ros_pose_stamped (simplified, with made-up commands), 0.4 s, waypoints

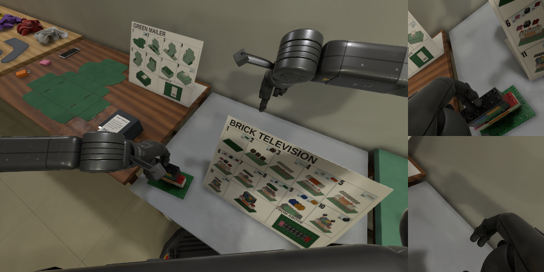R 461 -218 283, 0 0 -100, 92 -38 0, 46, tips 15 16 124, 24 77 126, 7 77 125, -10 40 66, -21 39 60. L 309 121 162, -14 6 -99, -88 44 15, 43, tips 15 -18 124, 24 -76 126, 6 -76 125, -10 -41 65, -21 -39 59. Base. Camera 85 -5 635, 58 -4 -81, -7 -100 0
right_pose: {position: {x: 0.4613, y: -0.2181, z: 0.2825}, orientation: {x: -0.832, y: -0.555, z: 0.001, w: 0.002}}
right_gripper: {position: 0.0464}
right_thumb: {thumb_x: 0.0152, thumb_y: 0.0160, thumb_z: 0.1241}
right_index: {index_x: 0.0236, index_y: 0.0774, index_z: 0.1258}
right_middle: {middle_x: 0.0067, middle_y: 0.0774, middle_z: 0.1253}
right_ring: {ring_x: -0.0101, ring_y: 0.0400, ring_z: 0.0658}
right_little: {little_x: -0.0209, little_y: 0.0387, little_z: 0.0597}
left_pose: {position: {x: 0.3087, y: 0.1210, z: 0.1621}, orientation: {x: 0.523, y: -0.849, z: -0.064, w: 0.043}}
left_gripper: {position: 0.0434}
left_thumb: {thumb_x: 0.0149, thumb_y: -0.0178, thumb_z: 0.1244}
left_index: {index_x: 0.0237, index_y: -0.0760, index_z: 0.1255}
left_middle: {middle_x: 0.0060, middle_y: -0.0762, middle_z: 0.1251}
left_ring: {ring_x: -0.0095, ring_y: -0.0405, ring_z: 0.0655}
left_little: {little_x: -0.0209, little_y: -0.0395, little_z: 0.0594}
base: {forward: 0.0000, left: 0.0000, turn_left: 0.000}

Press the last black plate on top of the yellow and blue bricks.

right_pose: {position: {x: 0.4614, y: -0.2181, z: 0.2825}, orientation: {x: -0.832, y: -0.555, z: 0.000, w: 0.003}}
right_thumb: {thumb_x: 0.0154, thumb_y: 0.0159, thumb_z: 0.1240}
right_index: {index_x: 0.0234, index_y: 0.0770, index_z: 0.1251}
right_middle: {middle_x: 0.0067, middle_y: 0.0773, middle_z: 0.1253}
right_little: {little_x: -0.0211, little_y: 0.0393, little_z: 0.0595}
left_pose: {position: {x: 0.3088, y: 0.1208, z: 0.1520}, orientation: {x: 0.523, y: -0.849, z: -0.064, w: 0.043}}
left_gripper: {position: 0.0439}
left_thumb: {thumb_x: 0.0150, thumb_y: -0.0172, thumb_z: 0.1245}
left_index: {index_x: 0.0239, index_y: -0.0757, index_z: 0.1258}
left_middle: {middle_x: 0.0060, middle_y: -0.0759, middle_z: 0.1253}
left_ring: {ring_x: -0.0096, ring_y: -0.0406, ring_z: 0.0656}
left_little: {little_x: -0.0213, little_y: -0.0394, little_z: 0.0588}
base: {forward: -0.0001, left: 0.0001, turn_left: 0.000}
